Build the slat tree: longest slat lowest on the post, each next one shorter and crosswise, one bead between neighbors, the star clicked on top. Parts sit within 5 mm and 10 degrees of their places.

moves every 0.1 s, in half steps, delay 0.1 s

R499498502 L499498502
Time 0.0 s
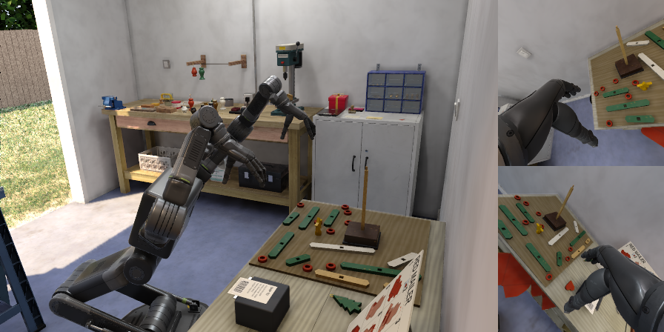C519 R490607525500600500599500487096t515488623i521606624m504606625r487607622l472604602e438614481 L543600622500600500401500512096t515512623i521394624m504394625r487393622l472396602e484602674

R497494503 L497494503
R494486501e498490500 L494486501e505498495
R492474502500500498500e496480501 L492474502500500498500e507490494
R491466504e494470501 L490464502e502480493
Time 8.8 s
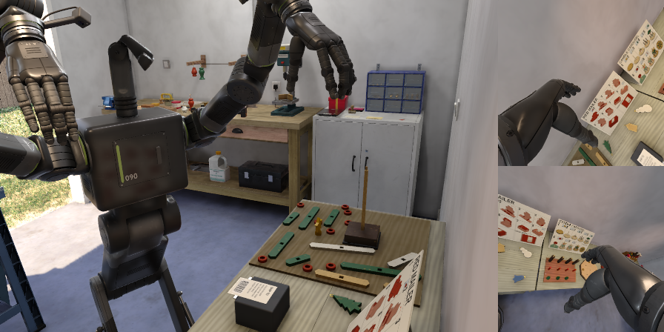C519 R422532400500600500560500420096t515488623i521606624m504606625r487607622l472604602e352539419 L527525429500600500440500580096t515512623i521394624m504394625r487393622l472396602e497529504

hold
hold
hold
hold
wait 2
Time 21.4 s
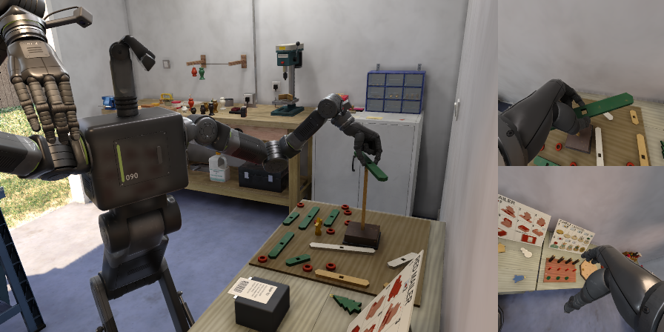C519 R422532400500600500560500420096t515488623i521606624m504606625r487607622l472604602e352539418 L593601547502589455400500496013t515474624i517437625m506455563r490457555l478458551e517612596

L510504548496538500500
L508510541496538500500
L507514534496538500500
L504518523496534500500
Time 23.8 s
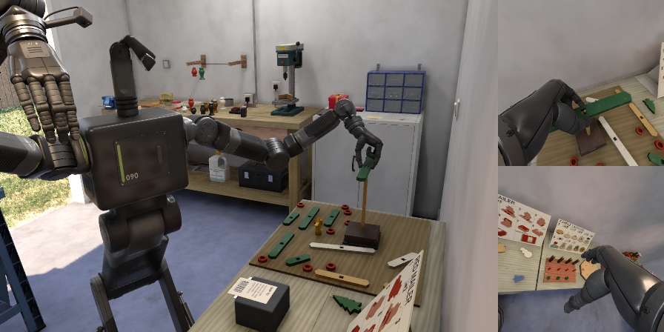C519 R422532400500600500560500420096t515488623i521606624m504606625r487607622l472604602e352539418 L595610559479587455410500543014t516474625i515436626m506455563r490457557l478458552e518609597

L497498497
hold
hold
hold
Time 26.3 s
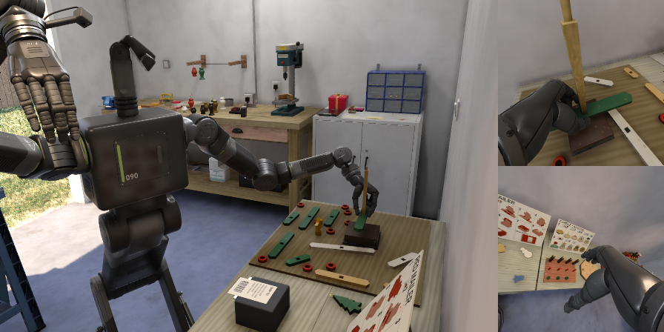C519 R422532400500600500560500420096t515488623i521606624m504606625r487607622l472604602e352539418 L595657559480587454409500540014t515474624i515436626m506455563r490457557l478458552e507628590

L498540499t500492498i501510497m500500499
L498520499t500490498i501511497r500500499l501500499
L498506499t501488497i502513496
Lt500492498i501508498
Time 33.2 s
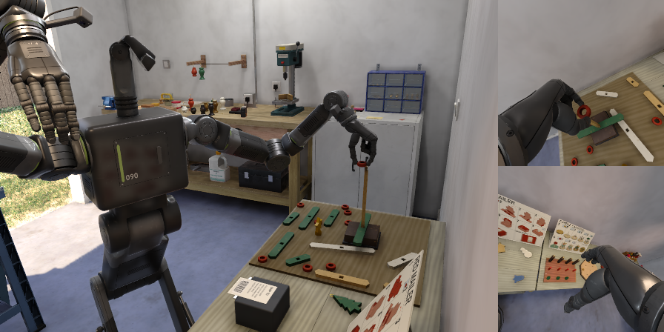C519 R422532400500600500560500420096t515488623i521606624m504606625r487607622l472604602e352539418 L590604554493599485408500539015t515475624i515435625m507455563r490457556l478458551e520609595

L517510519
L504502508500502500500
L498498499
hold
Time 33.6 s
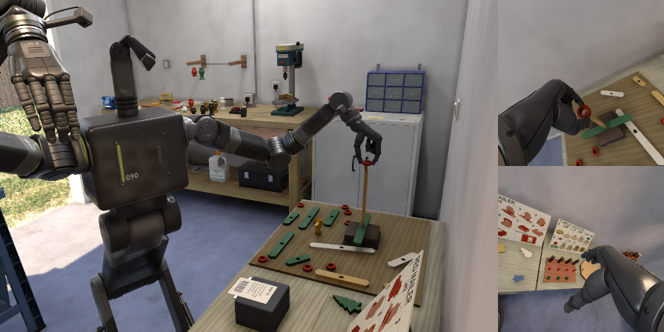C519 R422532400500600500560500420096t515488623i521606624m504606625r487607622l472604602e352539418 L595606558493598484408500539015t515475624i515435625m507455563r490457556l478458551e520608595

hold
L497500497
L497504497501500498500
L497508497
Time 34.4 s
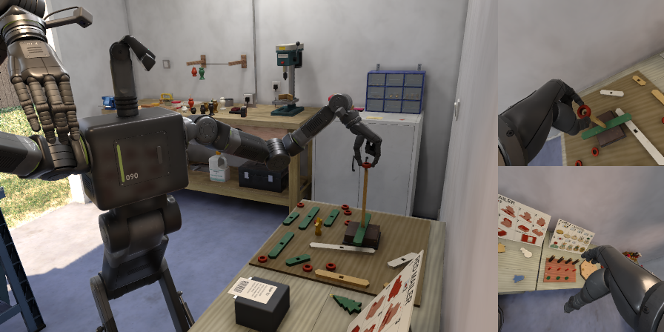C519 R422532400500600500560500420096t515488623i521606624m504606625r487607622l472604602e352539418 L595608558494599484408500539015t515475624i515435625m507455563r490457556l478458551e519609595

L498508499
L498506499
L499506497
L499508497
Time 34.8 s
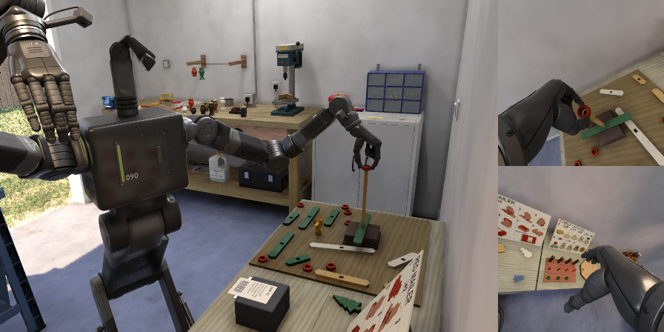C519 R422532400500600500560500420096t515488623i521606624m504606625r487607622l472604602e352539418 L595610558494599484408500539015t515475624i515435625m507455563r490457556l478458551e518611595

L498508499
L498504499
hold
hold
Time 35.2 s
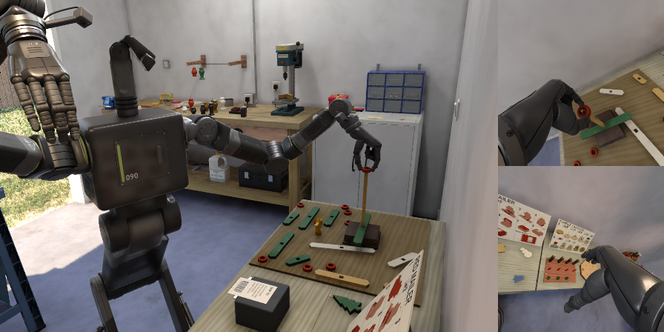C519 R422532400500600500560500420096t515488623i521606624m504606625r487607622l472604602e352539418 L595612558494599484408500539015t515475624i515435625m507455563r490457556l478458551e518612595

hold
L496504499
L496512499497500501500
L498518499490500505500
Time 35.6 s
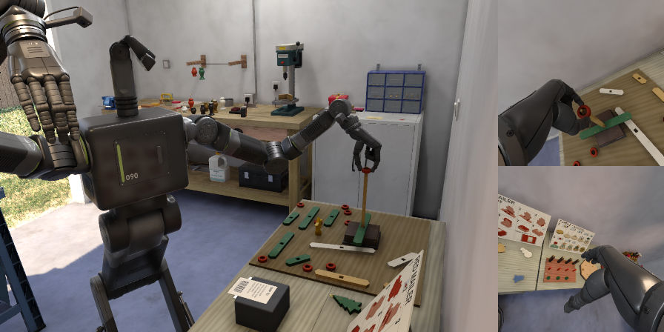C519 R422532400500600500560500420096t515488623i521606624m504606625r487607622l472604602e352539418 L594613558493598484408500539015t515475624i515434625m507455563r490457556l478458551e517613595

L499520502482500508500
L501522503478500509500
L501524503478500509500
L499528502477500511500
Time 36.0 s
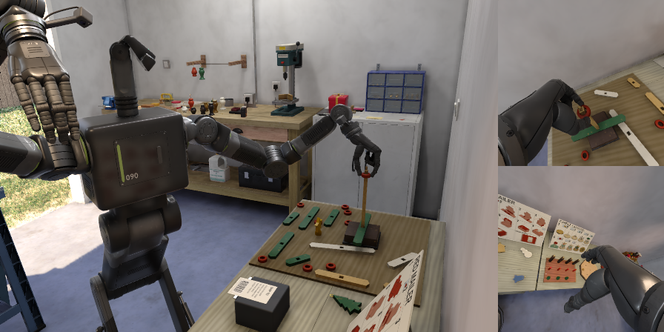C519 R422532400500600500560500420096t515488623i521606624m504606625r487607622l472604602e352539418 L595618558488595472408500539015t515475624i515435625m507455563r490457556l478458551e516616593

L499530502478500509500
L499536502485500505500
L498542499495500502500
L499558497
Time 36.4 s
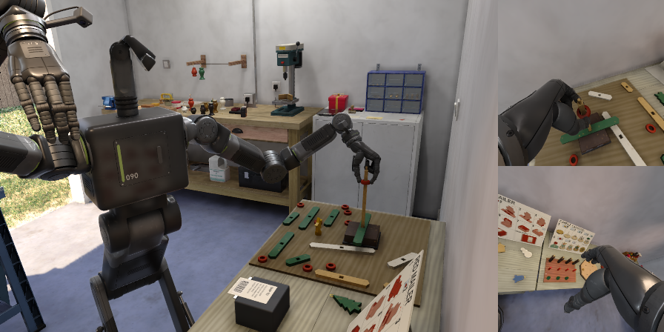C519 R422532401500600500560500420096t515488623i521606624m504606625r487607622l472604602e352539418 L595625559483590460408501539015t515475624i515435625m507455563r490457556l478458551e515620591

L499574497
L499594497
L499602497
L499604497
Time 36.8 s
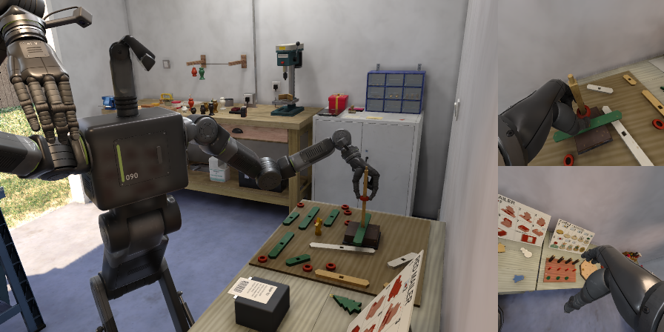C519 R422532400500600500560500420096t515488623i521606624m504606625r487607622l472604602e352539418 L595641558483590460408500539015t515475624i515435625m507455563r490457556l478458551e510626589

L499598497
L499582497
L499562497
L499538497
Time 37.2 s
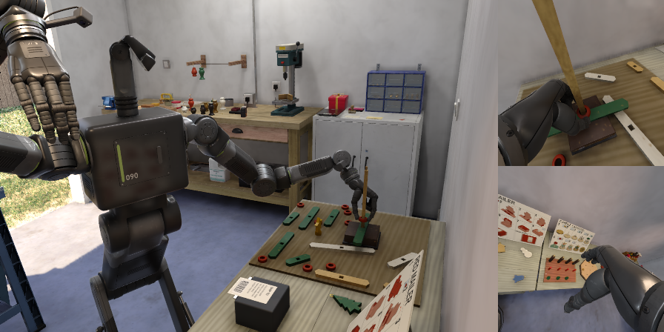C519 R422532400500600500560500420096t515488623i521606624m504606625r487607622l472604602e352539418 L595661558483590460408500539015t515475624i515435625m507455563r490457556l478458551e506631587

L499522497
L499508497
hold
hold
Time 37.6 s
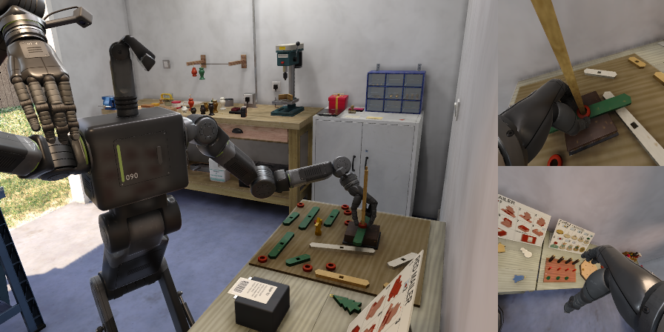C519 R422532400500600500560500420096t515488623i521606624m504606625r487607622l472604602e352539418 L595665558483590460408500539015t515475624i515435625m507455563r490457556l478458551e505633586

Lt501491498i501509497
L498496499t500497499i500503499
Lt500501500i500499500
L498496499t500501500i500499500
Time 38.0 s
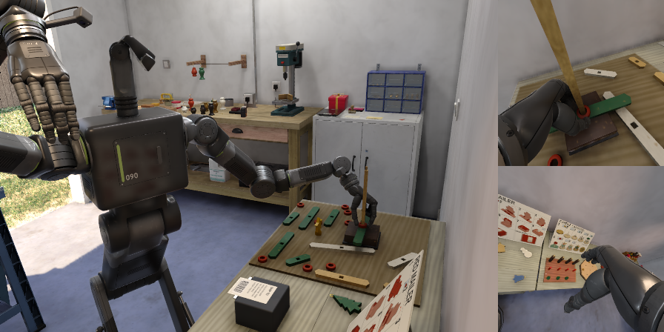C519 R422532400500600500560500420096t515488623i521606624m504606625r487607622l472604602e352539418 L595665558483590460408500539016t515476624i515433625m507455563r490457556l478458551e505633586

L500494500t500502500i500498500
L501490503t500502500i500498500
L504480508t500506500i500493500m500500502r500501501l500501501
L505472515500498500500i500493500m500501506r500501502l500500503
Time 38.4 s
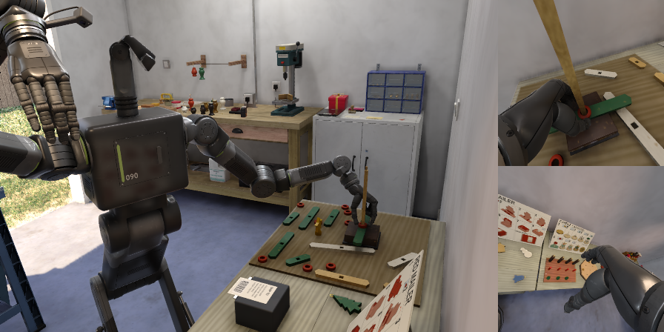C519 R422532400500600500560500420096t515488623i521606624m504606625r487607622l472604602e352539418 L595664559483590460408500539019t515478624i515431625m507455563r490457556l478458551e505632586

L507466526500490500500r500502506l500501504
L508460537500482500500m499500506r500501504l501503504
L501444539503472499500m499500506r500503504l501502505
L488432532503466499500r500502503l501500503
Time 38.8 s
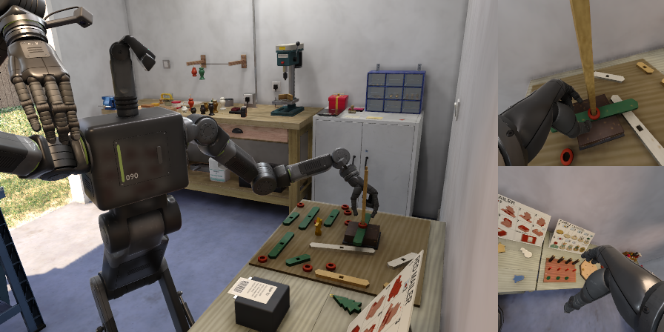C519 R422532400500600500560500420096t515488623i521606624m504606625r487607622l472604602e352539418 L597657565487590458405500531027t515482624i515425625m506456570r490459561l478460555e506631588

L477422523504462500500m500500502r500501503l500499503
L472414519504462500500m500500502r500500502l500500502
L467412509504462500500m500500501r500500502
L465412502506460500500r500499502
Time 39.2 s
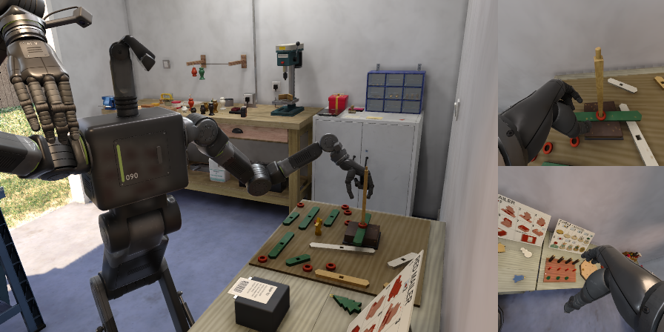C519 R422532400500600500560500420096t515488623i521606624m504606625r487607622l472604602e352539418 L593640570499591459400501504027t515483624i515425625m506456574r490461564l478460559e501633592

L462420493506460502500
L461426484506462502500l501500500
L464440472506462502500
L468454465506462502500
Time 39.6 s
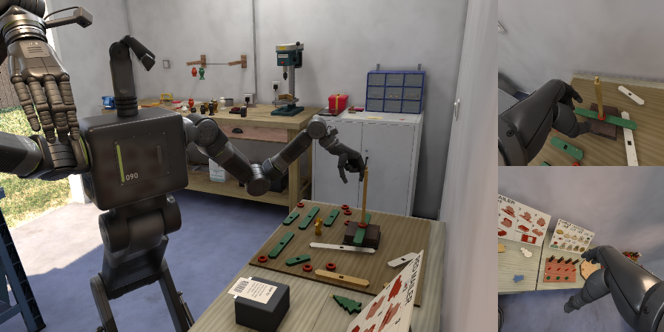C519 R422532400500600500560500420096t515488623i521606624m504606625r487607622l472604602e352539418 L586625569510593464403501476027t515483624i515424625m506456574r490460566l479461559e500633592

L471472457503462503500
L473488452501462503500
L478508445500460500500
L479526441500460500500
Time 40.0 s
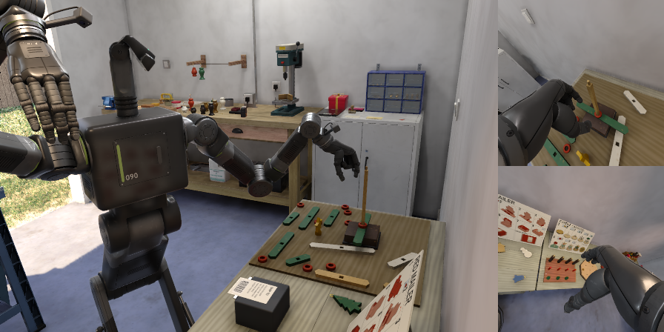C519 R422532400500600500560500420096t515488623i521606624m504606625r487607622l472604602e352539418 L580620560518594470414500450027t515483624i515424625m506456574r490460566l479461559e503633589

L482542440498462499500
L483556443494462498500
L483568447493462495500
L480578450492462493500
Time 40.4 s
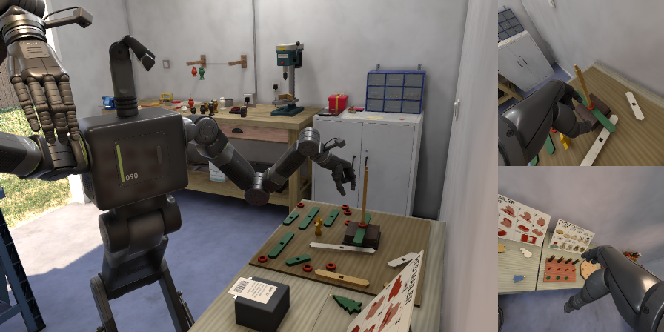C519 R422532400500600500560500420096t515488623i521606624m504606625r487607622l472604602e352539418 L577630549527593474431500427027t515483624i515424625m506456574r490460566l479461559e502637581

L480582456493462489500e452538463
L479588465492464486500e445538469
L479594475493466485500e438536473
L480594484491468484500e434534476
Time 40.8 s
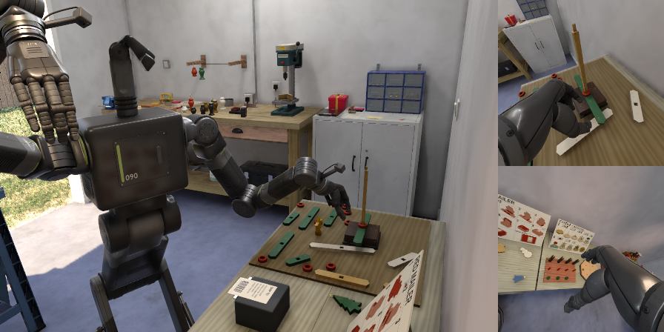C519 R422532400500600500560500420096t515488623i521606624m504606625r487607622l472604602e352539418 L574648540541589479453500412027t515483624i515424625m506456574r490460566l479461559e492646573

L484586492492472482500e440524484
L487582500494476483500e444520490
L491568507495482485500e454514498
L494554511496488488500e464510504
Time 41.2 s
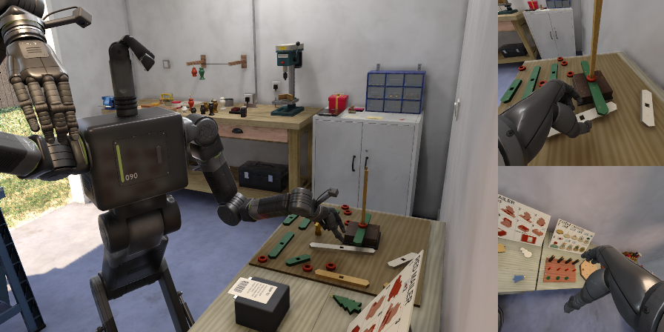C519 R422532400500600500560500420096t515488623i521606624m504606625r487607622l472604602e352539418 L571666539555582484471500404027t515483624i515424625m506456574r490460566l479461559e479651569

L497530508496494492500
hold
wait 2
L500500500
L500502500t500497500i500503500
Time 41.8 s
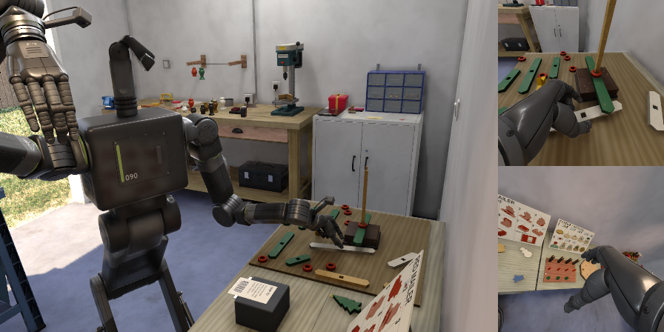C519 R422532400500600500560500420096t515488623i521606624m504606625r487607622l472604602e352539418 L571671540559579484475500403027t515483624i515424625m506456574r490460566l479461559e474653569

L500512500t500495500i500505500
L500522500
L500526500t500496500i500505500
L500520500t500497500i500505500
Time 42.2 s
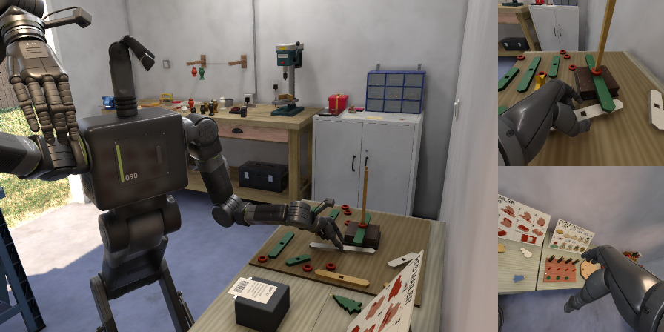C519 R422532400500600500560500420096t515488623i521606624m504606625r487607622l472604602e352539418 L571674540559579484475500403022t515479624i515428625m506456574r490460566l479461559e474653569

L500514500t500497500i500505500
Lt500497500i500505500
L500502500t500496500i500505500
Li499500500
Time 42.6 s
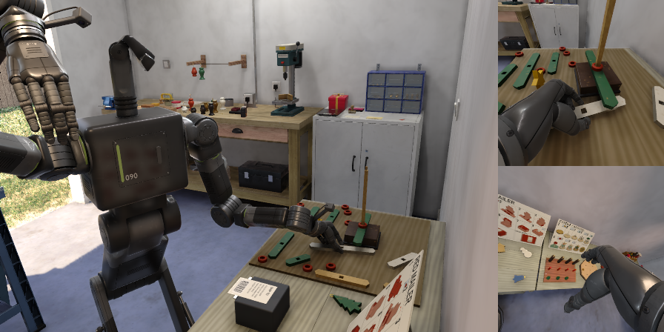C519 R422532400500600500560500420096t515488623i521606624m504606625r487607622l472604602e352539418 L571677540559579484475500403016t515475624i515433626m506456574r490460566l479461559e473653569

Lt501500500i500502500
Lt501494499i501508498m500500499r500500499l500500499
L499494502t501488497i502515496m500500497r500500497l500500497
L500488500t501483495i503517494
L499482497m500500497r500500497
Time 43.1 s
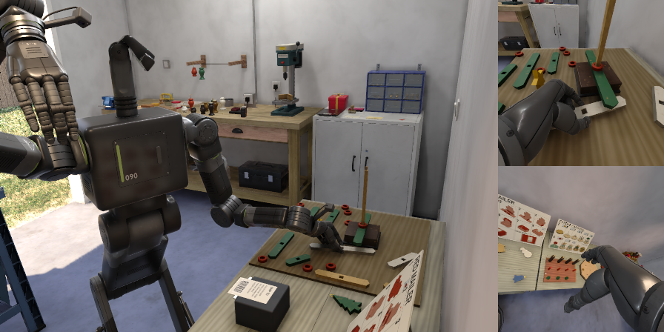C519 R422532400500600500560500420096t515488623i521606624m504606625r487607622l472604602e352539418 L571677540559579484474500403013t515474624i515436625m506456573r490460565l479461558e473653569

L498480493t501482495i502517494m500500497r500500497l501499498
L494482481i502516495m500500497l501499498
L493488468m500500497r500500497l501499498
L490492458m500500497r500500497l500500498e506500479
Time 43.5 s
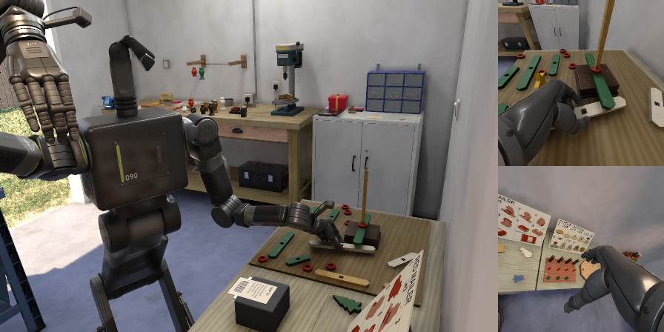C519 R422532400500600500560500420096t515488623i521606624m504606625r487607622l472604602e352539418 L570674539559579484474500403012t515473624i515436625m506456569r490460561l479460555e474653567

L487496455
L490492458t502483496i502517495m500500497r500499498l500500498
L492486465e512498485
L498468476501500498500e522496493
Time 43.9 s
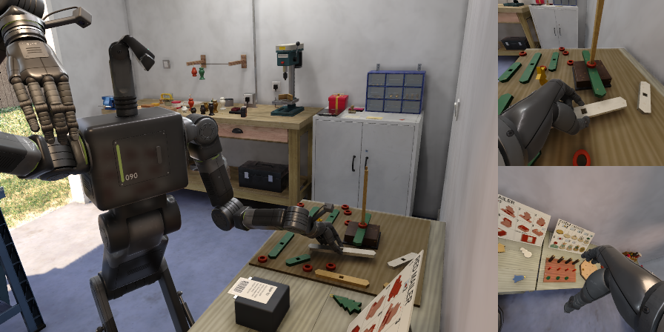C519 R422532400500600500560500420096t515488623i521606624m504606625r487607622l472604602e352539418 L568672530559579484474500403012t515473624i516436625m506456566r490460558l479460553e474653562

L505450487501502498500i503517494m500499498r499499499l500499499
L512432496499504497500
L519416505
L525406513499504497500t502483495r500499499l500499499e543484499
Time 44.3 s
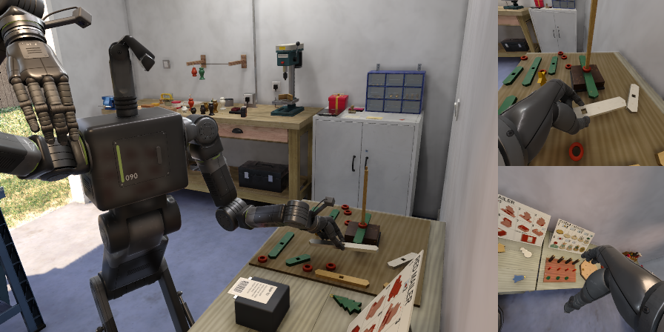C519 R422532400500600500560500420096t515488623i521606624m504606625r487607622l472604602e352539418 L569663526560578484473500404013t515473624i515436625m506455563r490459557l478459552e479652560

L527400519499506497500e552480504
L530396524500508496500e556476505
L532392529500508496500e558474504
L533394531499510497500e560468505
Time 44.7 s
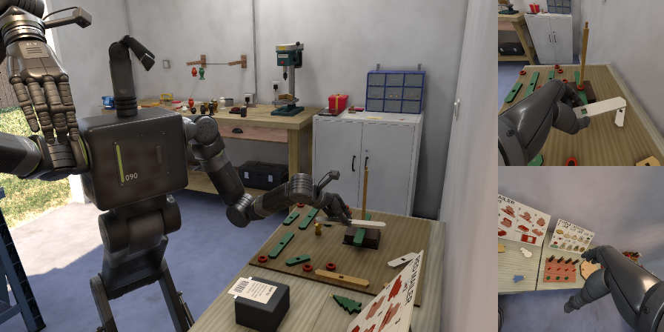C519 R422532400500600500560500420096t515488623i521606624m504606625r487607622l472604602e352539418 L574643529561577481469500405013t515473624i516436625m506455563r490458556l478458551e489648560

L536394537499510497500e563464508
L536398541499510497500e562460512
L537400545499510497500e561458514
L536410547499510497500e554456516
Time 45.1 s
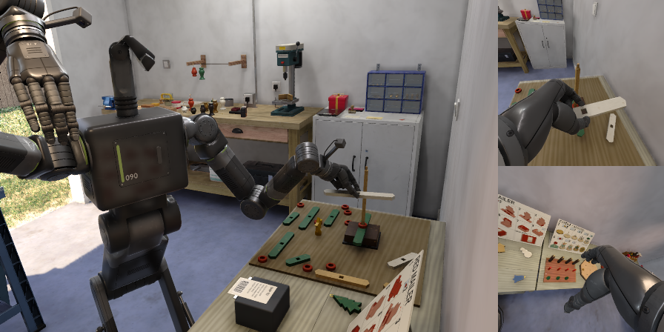C519 R422532400500600500560500420096t515488623i521606624m504606625r487607622l472604602e352539418 L583619537561575475462500407013t515473624i516436625m506455563r490458556l478458551e505639563

L533420550500510500500
L529436553
L527454555501502503500
L523478553503498503500
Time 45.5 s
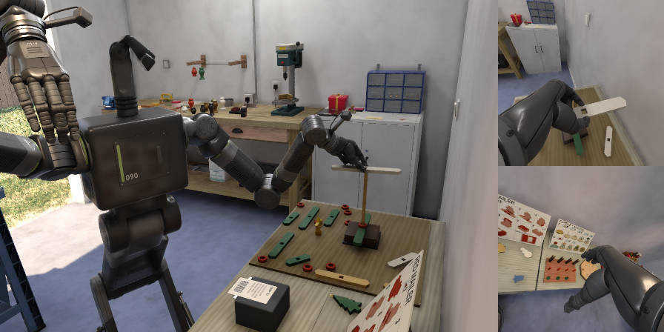C519 R422532400500600500560500420096t515488623i521606624m504606625r487607622l472604602e352539418 L590604548559576472457500410013t515473624i516436625m506455563r490458556l478458551e513631566

L518496549502496505500
L511514538502494505500
L507520528503492503500
L501514515
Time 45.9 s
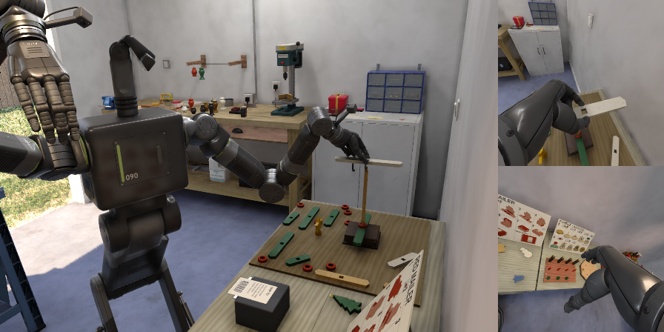C519 R422532400500600500560500420096t515488623i521606624m504606625r487607622l472604602e352539418 L593604557557578474459500409013t515473624i516436625m506455563r490458556l478458551e514630569

L499504504
L498498499500500500500
hold
hold
L497500501500498500500
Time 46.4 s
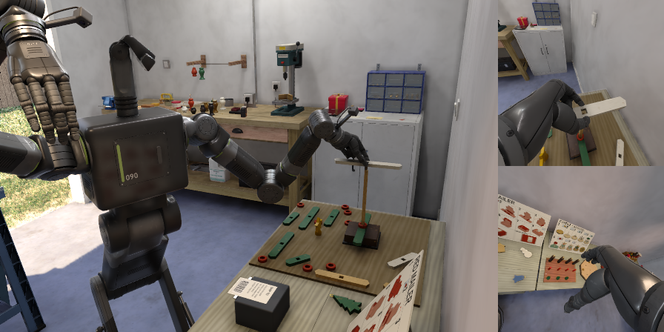C519 R422532400500600500560500420096t515488623i521606624m504606625r487607622l472604602e352539418 L594606559557579476461500408013t515473624i516436625m506455563r490458556l478458551e513631569

L497504501
L497508501500498500500
L497508501
L498508499
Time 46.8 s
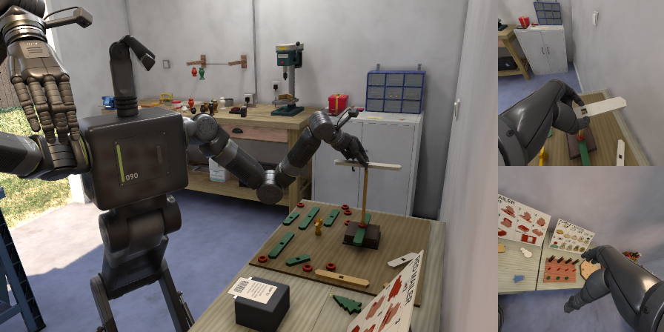C519 R422532400500600500560500420096t515488623i521606624m504606625r487607622l472604602e352539418 L594608559557579477462500407013t515473624i516436625m506455563r490458556l478458551e512631569

L498506499e497502508
L498506499
L497506501
hold
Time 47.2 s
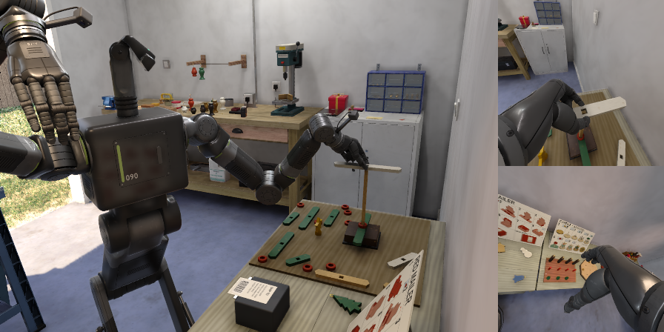C519 R422532400500600500560500420096t515488623i521606624m504606625r487607622l472604602e352539418 L594610559557579477462500407013t515473624i516436625m506455563r490458556l478458551e511632570

hold
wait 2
L498498499t503482495i502516495r500499499
L498500499
L498504499
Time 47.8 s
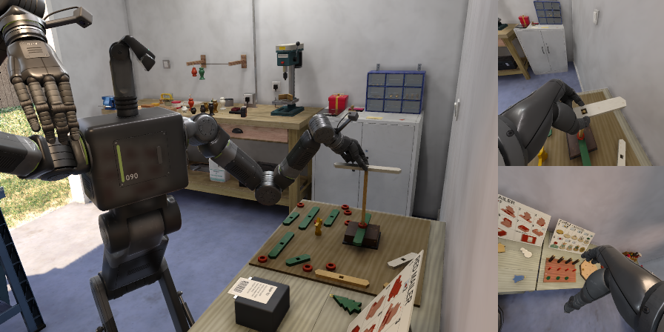C519 R422532400500600500560500420096t515488623i521606624m504606625r487607622l472604602e352539418 L593610559557579477462500407013t515473624i515436625m506455563r490458556l478458551e511633570

L500508500
L500508500
L498506499
hold
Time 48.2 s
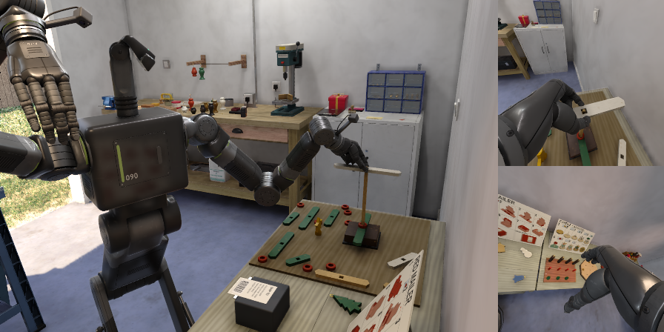C519 R422532400500600500560500420096t515488623i521606624m504606625r487607622l472604602e352539418 L594612559557579477462500407013t516473624i515436625m506455563r490457555l478458551e510634570

hold
hold
L498512499
L498532499
